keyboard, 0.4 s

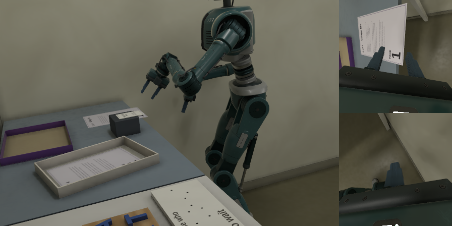R 23 668 2248, -38 93 -1, 0 1 100, 0. L -153 465 1918, -61 79 11, 79 60 9, 51. Base. Camera 1385, -3 29 96, 100 9 0

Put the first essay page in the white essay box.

L> a1 f26 w23 i1 q1 j13
